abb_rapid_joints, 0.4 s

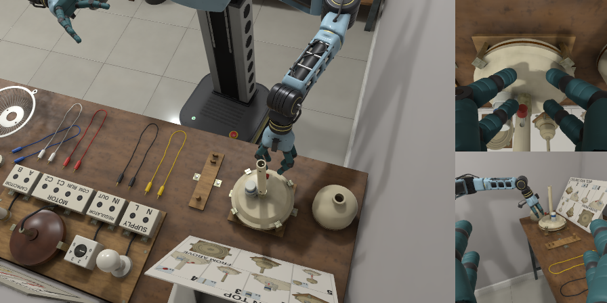R joints 16 37 7 124 118 -74 57, 399 -123 1158, 10 99 -7, 99 -11 -13, 112, tips 19 -66 131, 19 66 131, -19 66 131, -19 -66 131. L joints 51 88 -57 98 81 -64 -70, 486 503 923, 35 6 -94, -15 99 0, 28, tips 19 22 131, 19 -22 131, -19 -21 131, -19 21 131. Torso joints 683. Base. Camera 883 670 1852, -36 -29 -89, -47 88 -10
T_ROB_R: MoveAbsJ [15.9,37.4,6.9,123.7,118.1,-74.3,56.8], vmax, fine, tool0;
T_ROB_R: g_MoveTo 111.7;
T_ROB_R: Set_thumb [18.6,-65.9,131.2];
T_ROB_R: Set_index [18.6,65.7,131.2];
T_ROB_R: Set_middle [-18.6,65.7,131.2];
T_ROB_R: Set_ring [-18.6,-65.7,131.2];
T_ROB_L: MoveAbsJ [50.9,88.3,-57.1,97.5,80.9,-64.3,-70.3], vmax, fine, tool0;
T_ROB_L: g_MoveTo 27.5;
T_ROB_L: Set_thumb [18.7,21.9,131.2];
T_ROB_L: Set_index [18.6,-21.8,131.3];
T_ROB_L: Set_middle [-18.6,-21.1,131.0];
T_ROB_L: Set_ring [-18.6,21.2,130.8];
Set_torso [682.9];
Set_base [0.0,0.0,0.0];

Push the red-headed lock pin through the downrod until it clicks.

T_ROB_R: MoveAbsJ [16.1,37.3,6.6,123.4,118.0,-74.3,56.7], vmax, fine, tool0;
T_ROB_L: MoveAbsJ [52.2,83.5,-55.9,90.4,80.4,-67.0,-74.2], vmax, fine, tool0;
T_ROB_L: g_MoveTo 26.5;
T_ROB_L: Set_thumb [18.7,21.8,131.1];
T_ROB_L: Set_index [18.6,-21.2,131.2];
T_ROB_L: Set_middle [-18.6,-21.3,131.0];
T_ROB_L: Set_ring [-18.6,21.1,130.7];
Set_base [-0.1,0.0,0.0];
